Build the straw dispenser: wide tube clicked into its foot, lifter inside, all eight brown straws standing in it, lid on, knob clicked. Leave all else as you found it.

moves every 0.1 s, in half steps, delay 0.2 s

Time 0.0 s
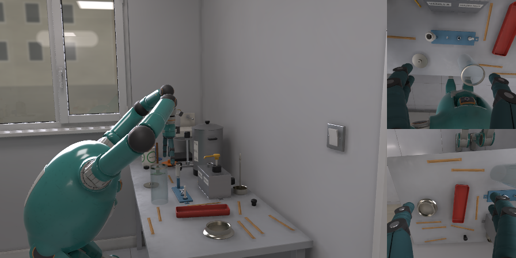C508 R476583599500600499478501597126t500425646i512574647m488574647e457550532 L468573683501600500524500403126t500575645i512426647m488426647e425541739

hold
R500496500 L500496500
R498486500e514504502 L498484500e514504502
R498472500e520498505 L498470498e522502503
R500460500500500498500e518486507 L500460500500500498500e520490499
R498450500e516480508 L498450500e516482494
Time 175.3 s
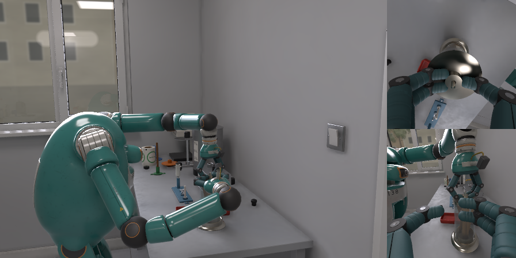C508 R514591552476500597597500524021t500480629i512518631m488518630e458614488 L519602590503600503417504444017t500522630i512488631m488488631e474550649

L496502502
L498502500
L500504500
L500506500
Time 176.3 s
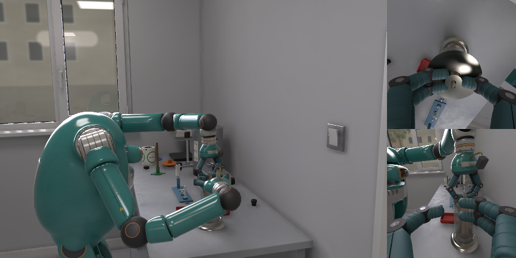C508 R514591552476500597597500524021t500480629i512518631m488518630e458614488 L519602590503600503417504444017t500522630i512488631m488488631e474550650

L504500502
L504502502
L502500500
hold
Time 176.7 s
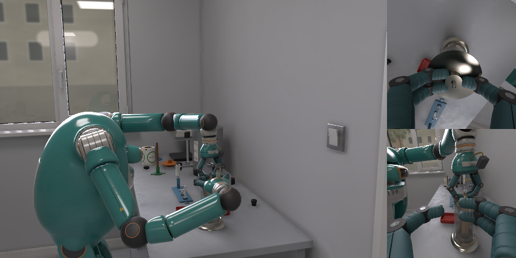C508 R514591552476500597597500524021t500480629i512518631m488518630e458614488 L519602590503600503417504444017t500522630i512488631m488488631e474550649

L500502500
L500504500
L502506500
L500508500
L500508500
L500508498
L500504498
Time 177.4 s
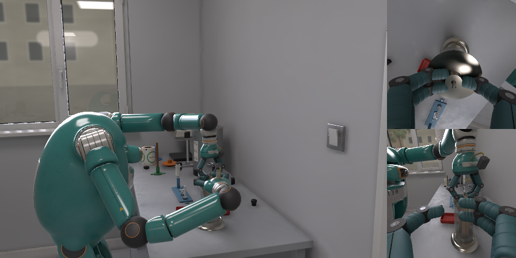C508 R514591552476500597597500524021t500480629i512518631m488518630e458614488 L519602590503600503417504444017t500522630i512488631m488488631e474550649

hold
L498504498
L498502498
hold
L498500498
L498498500i500509495m500508496
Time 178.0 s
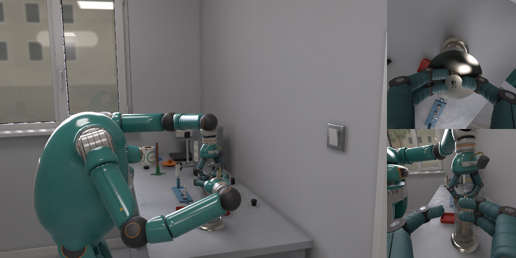C508 R514591552476500597597500524021t500480629i512518631m488518630e458614488 L519602590503600503417504444017t500522630i512488631m488488631e474550649

L498502500
L500504500
L500506500
L502508500
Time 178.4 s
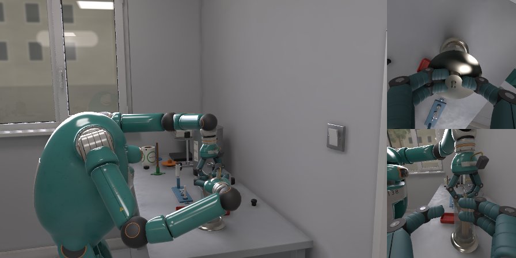C508 R514591552476500597597500524021t500480629i512518631m488518630e458614488 L519602590503600503417504444017t500522630i512488631m488488631e474550649

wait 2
L500504502
hold
L502504502
L502502502
hold
L500500500
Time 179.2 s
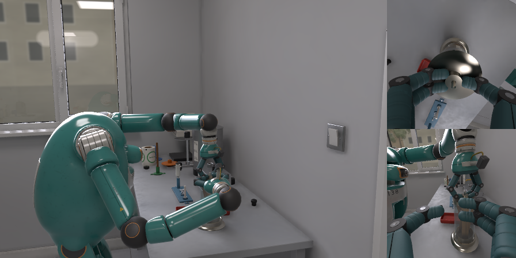C508 R514591552476500597597500524021t500480629i512518631m488518630e458614488 L519602590503600503417504444017t500522630i512488631m488488631e474551649

L500498502
L500502500
L500504500
L500506500
L500508500
hold
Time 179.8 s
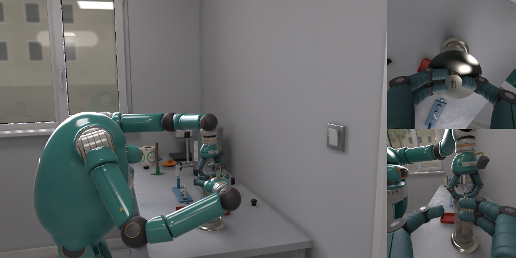C508 R514591552476500597597500524021t500480629i512518631m488518630e458614488 L519602590503600503417504444017t500522630i512488631m488488631e474551649

hold
L502506500
L500504500
hold
L502500498
L502502498
L500500500
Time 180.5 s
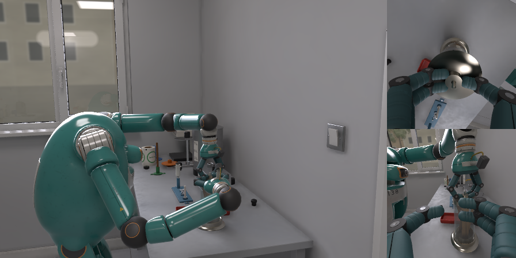C508 R514591552476500597597500524021t500480629i512518631m488518630e458614488 L519602590503600503417504444017t500522630i512488631m488488631e474551649

hold
L500502500
L500504498
L500506498
L500508500
hold
L500506500
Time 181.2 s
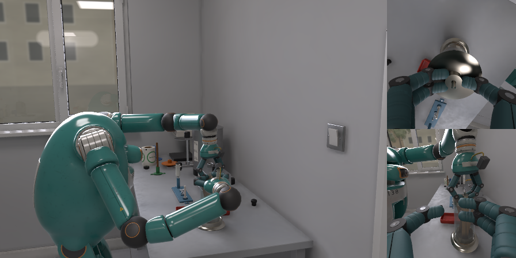C508 R514591552476500597597500524021t500480629i512518631m488518630e458614488 L519602590503600503417504444017t500522630i512488631m488488631e474551649

L500504500
hold
L498502500
L498500500
L498502500
L498500500
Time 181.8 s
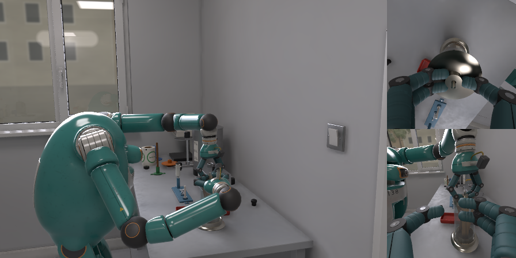C508 R514591552476500597597500524021t500480629i512518631m488518630e458614488 L519602590503600503417504444017t500522630i512488631m488488631e474551649

L500498502
L500502502
L500504500
L500508500
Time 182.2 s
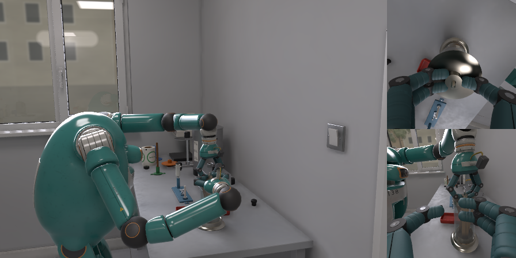C508 R514591552476500597597500524021t500480629i512518631m488518630e458614488 L519602590503600503417504444017t500522630i512488631m488488631e474551649

hold
L500508498
hold
L500504502
hold
L500502500
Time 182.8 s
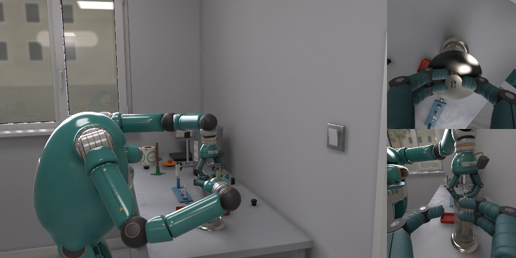C508 R514591552476500597597500524021t500480629i512518631m488518630e458614488 L519602590503600503417504444017t500522630i512488631m488488631e474551649

L500500500
L500502502
L502500504
L502498502
L502502502
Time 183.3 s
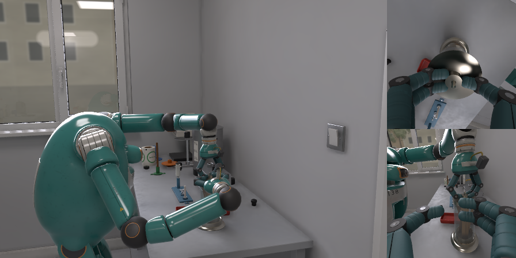C508 R514591552476500597597500524021t500480629i512518631m488518630e458614488 L519602590503600503417504444017t500522630i512488631m488488631e474551649

L502504500
L502506500
L500508502
L500508502
L500508500
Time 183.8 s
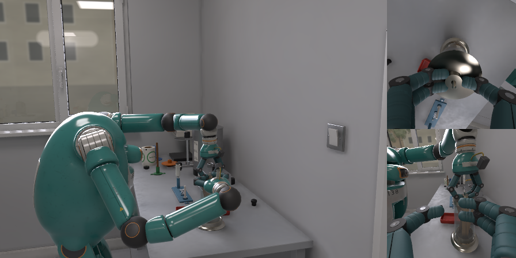C508 R514591552476500597597500524021t500480629i512518631m488518630e458614488 L519602590503600503417504444017t500522630i512488631m488488631e474551649

L502506500
L502504500
hold
L502502500
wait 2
L502500500
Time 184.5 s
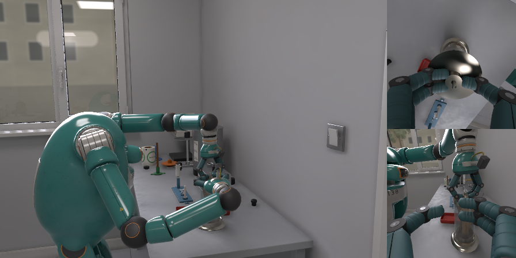C508 R514591552476500597597500524021t500480629i512518631m488518630e458614488 L519602590503600503417504444017t500522630i512488631m488488631e474551649

L502498500t500493497i500507495m500506497
Lt500498499i500503498m500502499
Lt500501500i500499500m500499500
Lt500502500i500498500m500498500
Lt500503500i500496500m500496500
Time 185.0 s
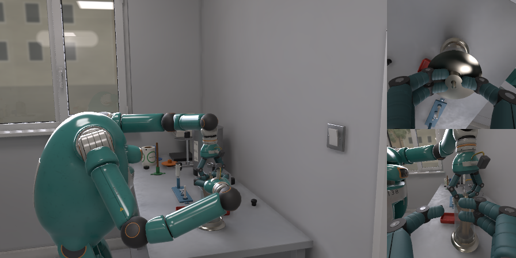C508 R514591552476500597597500524021t500480629i512518631m488518630e458614488 L520601590503600503417504444019t500523630i512487631m488487631e474551649

Lt500504500i500495500m500495500
Lt500509500i500487500m500488500
Lt500505499i500489499
Lt500500499m500492499
hold
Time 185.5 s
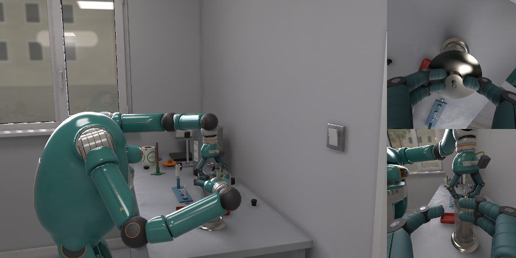C508 R514591552476500597597500524021t500480629i512518631m488518630e458614488 L520601590503600503417504444033t500529630i512480631m488480631e474551649

Lt500497500i500499500
Lt500498500
hold
hold
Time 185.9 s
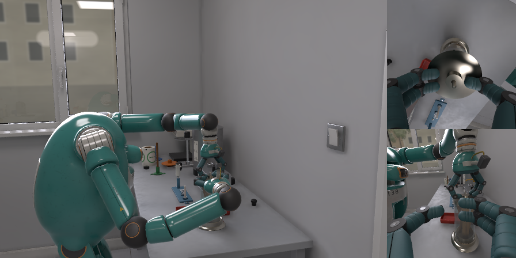C508 R514591552476500597597500524021t500480629i512518631m488518630e458614488 L520601590503600503417504444036t500527629i512474631m488474630e474551649

L500494500t500503500i500497500m500497500
L500488500
L500480500
L500476500
L500472500
